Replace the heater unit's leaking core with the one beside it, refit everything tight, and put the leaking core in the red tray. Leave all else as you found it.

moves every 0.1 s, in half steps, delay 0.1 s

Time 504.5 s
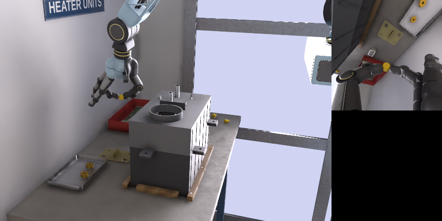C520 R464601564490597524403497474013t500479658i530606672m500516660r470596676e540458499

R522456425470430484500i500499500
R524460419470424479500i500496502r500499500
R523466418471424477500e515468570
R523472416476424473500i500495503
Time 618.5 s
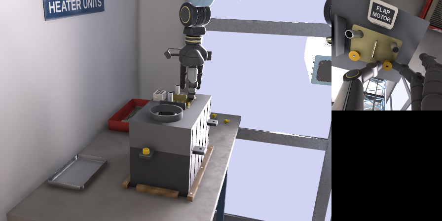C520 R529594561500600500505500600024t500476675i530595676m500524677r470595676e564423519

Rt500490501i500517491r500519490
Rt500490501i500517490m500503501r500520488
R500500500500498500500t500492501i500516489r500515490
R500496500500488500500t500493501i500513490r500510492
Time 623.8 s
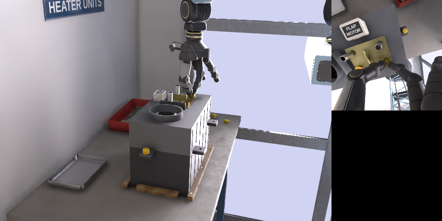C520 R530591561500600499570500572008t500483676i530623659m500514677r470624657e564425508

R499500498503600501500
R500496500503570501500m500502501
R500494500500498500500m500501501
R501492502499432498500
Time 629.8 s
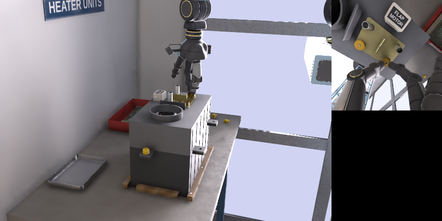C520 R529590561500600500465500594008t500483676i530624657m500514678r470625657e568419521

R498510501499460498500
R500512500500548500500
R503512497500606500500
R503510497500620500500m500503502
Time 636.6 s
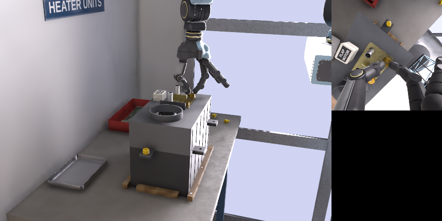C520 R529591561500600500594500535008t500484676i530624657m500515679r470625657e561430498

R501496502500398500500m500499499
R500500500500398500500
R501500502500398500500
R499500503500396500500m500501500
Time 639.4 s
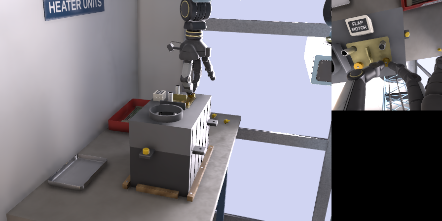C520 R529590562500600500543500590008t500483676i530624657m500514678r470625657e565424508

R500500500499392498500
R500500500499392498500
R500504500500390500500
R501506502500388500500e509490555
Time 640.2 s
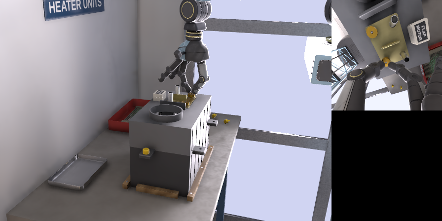C520 R529590562500600501427499568008t500483676i530624657m500514677r470625657e569418528

hold
R502508499497550499500m500502501
R502512499497598499500
R502512499500622500500m500503502
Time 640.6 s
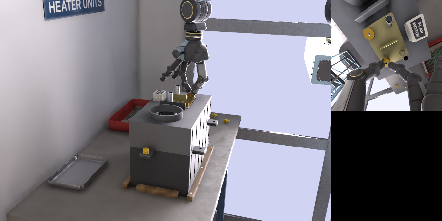C520 R529591562500600500442500582007t500483676i530624657m500513677r470625657e569418527

R501512497500620500500
R501512497500616500500m500504503
R499510498498612501500e477530436
R499510496500610500500m500505503e477532436
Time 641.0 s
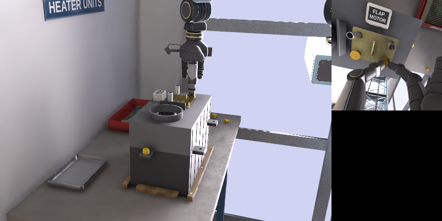C520 R529591562500600500519500598006t500483676i530624657m500513677r470625657e566422516

R499510496500608500500t500501500e479534442
R500510496500606500500m500505504e481534445
R501508497498602501500m500505504e483532446
R499504496498602501500m500506504
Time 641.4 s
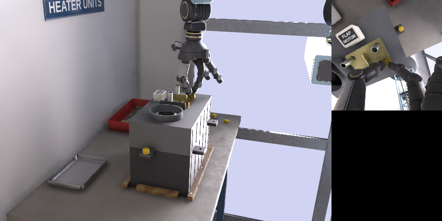C520 R529591562500600501580499560006t500484676i530624657m500513677r470625657e563427504

R499500496498578501500t500499500
R499498498500508500500m500506503
R500498500500440500500
R501496502500406500500m500505502
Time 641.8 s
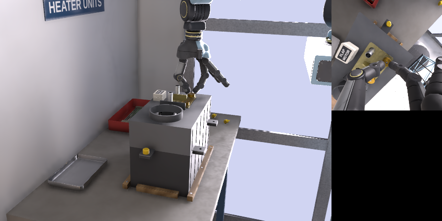C520 R529590561501600500594499535009t500483676i530624657m500516679r470625657e562430497

R499498503500400500500m500500499e514470552
R498498501500398500500m500497498
R500500500500396500500m500496498e512476553
R501498502498394501500
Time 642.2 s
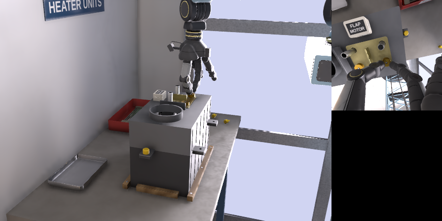C520 R529590561500600501548499588011t500483676i530624657m500517679r470625657e564425507

R501500502499394498500
R499500503499392498500
R500502500499390498500
R500506500500388500500e512488558
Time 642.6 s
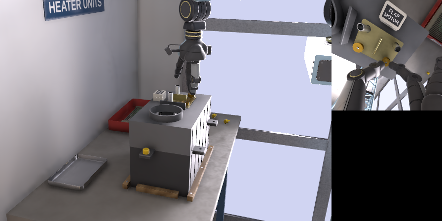C520 R529590562501600500474500597009t500483676i530624657m500515678r470625657e567420518

R503510501500420500500
R500510500498504501500
R500510500498580501500
R499510498500614500500t500501500e477522442
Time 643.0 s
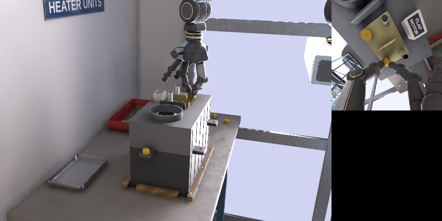C520 R529591562500600500447500585009t500483676i530624657m500514678r470625657e568419526

R499508498500616500500e476526434
R499508498500614500500
R497508499501612502500
R497508499501610502500
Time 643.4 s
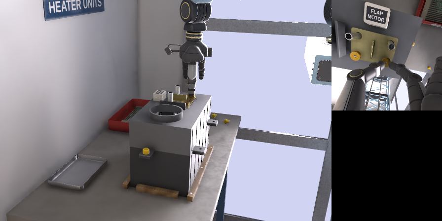C520 R530591562500600500523500597008t500483676i530624657m500515678r470625657e565423515

R497508499501606502500
R497508499500604500500
R497504499500604500500e482534438
R497500499500602500500
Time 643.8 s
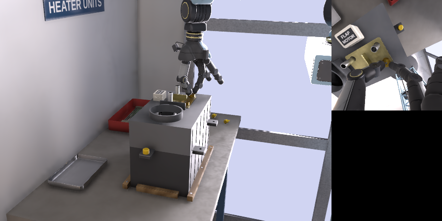C520 R530591561500600500582500558008t500484676i530624657m500515678r470625657e563427504

R497496499500566500500
R498494501500492500500
R499492503500430500500m500498500
R500494504500402500500m500499500
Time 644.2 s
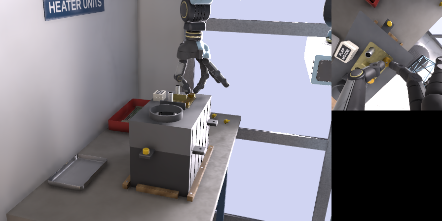C520 R529591561500600500593500538008t500484676i530624657m500515678r470625657e561430498

R499498503500398500500e515474548
R500500500500398500500
R500500500500396500500
R501498502500396500500
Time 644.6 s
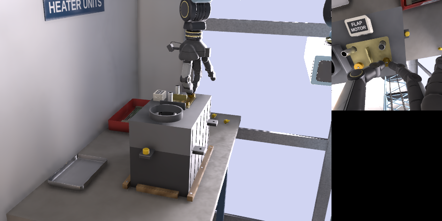C520 R529590561500600500545500589007t500484676i530624657m500514678r470625657e564425508

R501500502500394500500
R500500500500392500500
R500502500500388500500e511486554
R501506502499386498500
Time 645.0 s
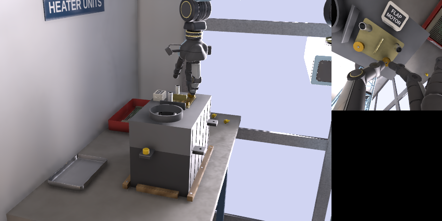C520 R529590562500600500471500596007t500484676i530624657m500514678r470625657e568420519

R500510500499436498500
R500512500500524500500
R502510499501592502500
R501510497501616502500m500501500
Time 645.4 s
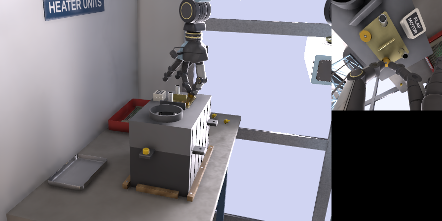C520 R529591562500600500451500587007t500484676i530624657m500514678r470625657e568419525

R500510500498616501500
R498508501498612501500t500499500
R498508501500610500500e478530438
R497508499502608499500
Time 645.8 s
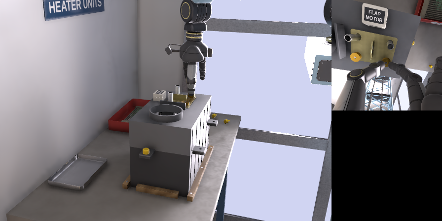C520 R530591562500600499526501596008t500483675i530624657m500514677r470625657e565422515

R497508499502606499500
R497506499501604502500t500499501m500501501
R497502499501604502500
R497498499501602502500e490532442
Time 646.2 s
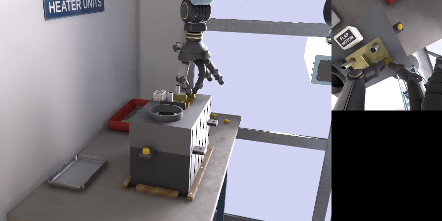C520 R530591561500600500584500555008t500484675i530624657m500515677r470625657e562428503

R497496499500552500500
R498494501500476500500t500500501m500500501
R500492504500420500500
R500494504500402500500t500501500m500499500
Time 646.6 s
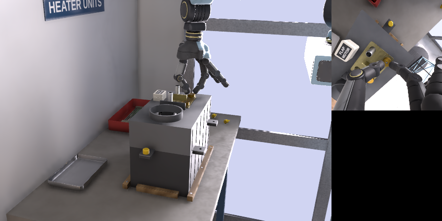C520 R529591561500600500591500541010t500482676i530624657m500516679r470625657e562430498

R500498500500398500500m500499499
R500500500500398500500
R501500502500396500500e513478549
R501500502500394500500
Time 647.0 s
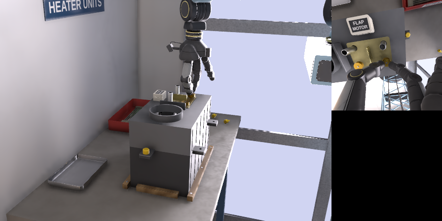C520 R529590562500600500542500591008t500483676i530624657m500514678r470625657e565424509

R500500500500392500500
R500500500500392500500
R501502502499390498500
R500506500499390498500
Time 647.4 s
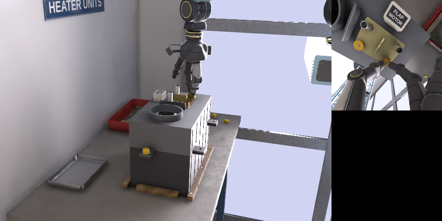C520 R529590562500600500467500594008t500483676i530624657m500514678r470625657e567420520

R500510500500452500500
R500512500500540500500
R502510499500600500500
R499510498500616500500e478524440
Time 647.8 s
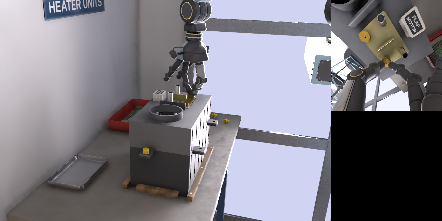C520 R529591562500600500454500589008t500483676i530624657m500515678r470625657e568419525

R498508501501616502500e479526437
R497508499501612502500
R497508499501610502500
R498508501500608500500m500499501
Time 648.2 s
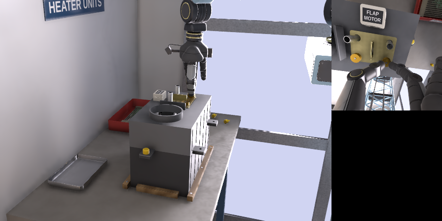C520 R530591561500600499530501595008t500483676i530624657m500515678r470625657e565423514

R497508499502606499500
R496506500502604499500
R496502500503604501500e485534439
R496500501501600502500
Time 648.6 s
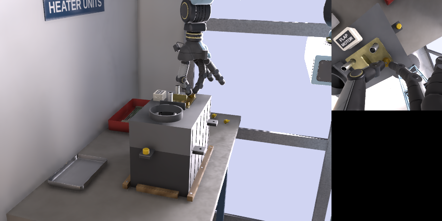C520 R530591561500600500585500552008t500483676i530624657m500515678r470625657e562428503

R497498499501570502500
R499500498500532500500
hold
R498500501500502500500
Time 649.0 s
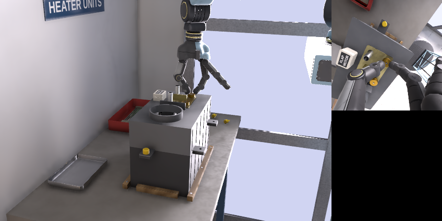C520 R529591561500600500599500515008t500483676i530624657m500515679r470625657e561432495

hold
Rm500499499
hold
R500500500500498500500
R500498500500468500500m500498499
R500494500500430500500e512478530
R501492502500406500500
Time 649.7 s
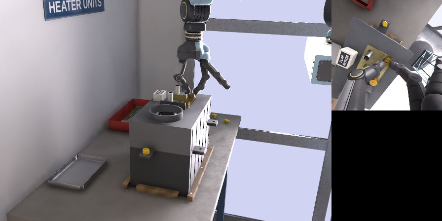C520 R529591561501600500598499522009t500483676i530624657m500515678r470625657e561431496

R501496502500400500500
R501498502500398500500
R499500503500396500500m500501500e512476553
R501500502499396498500
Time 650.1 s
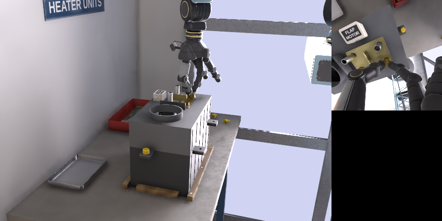C520 R529590561500600501562500579007t500483676i530624657m500514678r470625657e564425506

R500500500499394498500
R500500500499392498500
R501500502500390500500
R501504502500390500500
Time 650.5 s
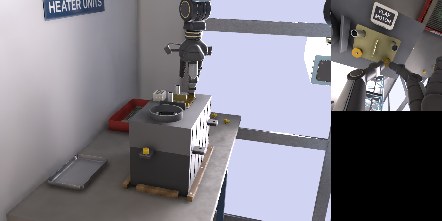C520 R529590562500600500491500600008t500483676i530624657m500515678r470625657e567421517

R500508500500398500500
R500510500498468501500
R500510500498556501500e483514474
R500510500500608500500
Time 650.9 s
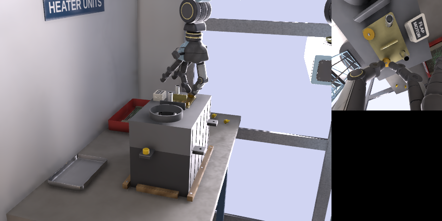C520 R529591562500600500437500577008t500484676i530624657m500515678r470625657e569419527

R497510499500616500500t500499500
R497510499500614500500m500499500
R498508501501612502500
R497508499503610501500
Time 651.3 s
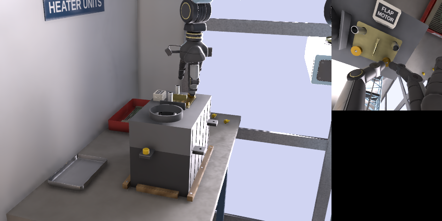C520 R530591562500600499506501600008t500484675i530624657m500515678r470625657e565422516

R496508500503608501500t500499501
R496508500500606500500m500499501e479536437
R496506500500604500500
R497502499500600500500
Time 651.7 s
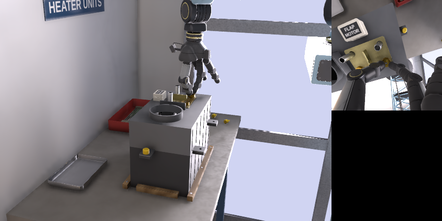C520 R530592561500600499572500570008t500484675i530624657m500515678r470625657e562427505

R497498499503590501500
R497496499503528501500t500499501
R497494499500456500500e508486516
R499492503500410500500
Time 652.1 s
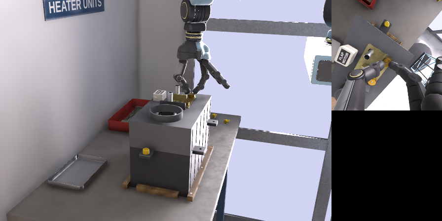C520 R529591561500600501597500525009t500483676i530624657m500515679r470625657e561431496

R500494504500400500500t500501499
R500498500500398500500
R500500500499396498500m500500499e510476552
R499500503499396498500
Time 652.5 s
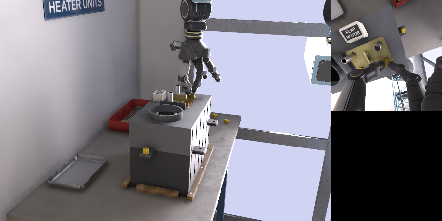C520 R529590561500600500561500580008t500483676i530624657m500514679r470625657e564425506

R501500502500394500500
R501500502500392500500
R501500502500390500500e513484555
R500504500499388498500
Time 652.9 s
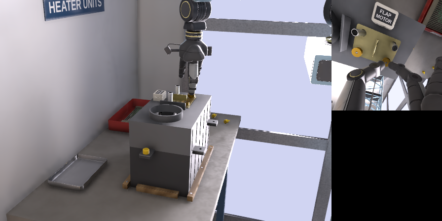C520 R529590562500600500490500599007t500483675i530624657m500514678r470625657e567421517

R501508497499402498500
R501512502500478500500
R500512500498562501500m500501501
R501512497498610501500
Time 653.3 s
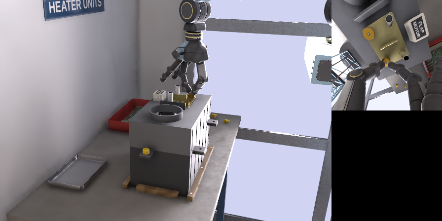C520 R529591562500600500438500578006t500483675i530624657m500513677r470625657e568419525

R503510497500616500500m500503503
R504510499500614500500m500504503e479528435
R503510497500612500500t500499501e477532436
R500510496498610501500m500505503e478532440
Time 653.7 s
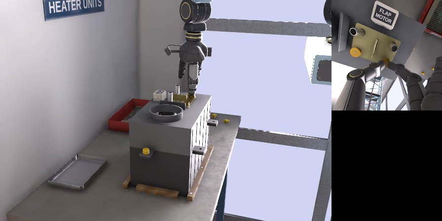C520 R529591562500600501508499600005t500484675i530624657m500512676r470625657e565422515

R500510496498608501500m500505504e480532443
R500510496498606501500m500505504
R499508496500602500500m500506504
R499504496500598500500m500506504
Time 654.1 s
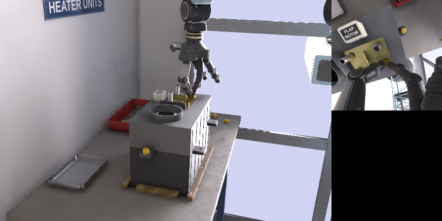C520 R529591562500600500573500568007t500483676i530624657m500513677r470625657e563427503

R497502497498584501500t500501500
R499500498498522501500m500506503
R500498500498452501500e507484523
R501496502500410500500
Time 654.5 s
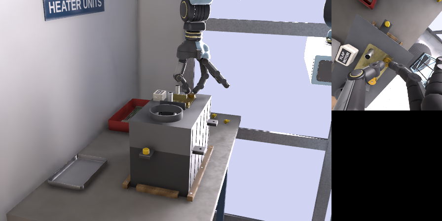C520 R529591561501600500596499527008t500483676i530624657m500514679r470625657e561431496

R501498502500398500500
R501498502500398500500m500498499
R499500503500396500500m500496498
R499500503500396500500e512476553
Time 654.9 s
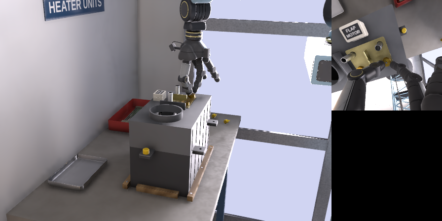C520 R529590561500600500559500581012t500484676i530624657m500518680r470625657e564425506

R500500500500394500500
R500500500499392498500m500499499
R500500500499390498500
R501504502500388500500
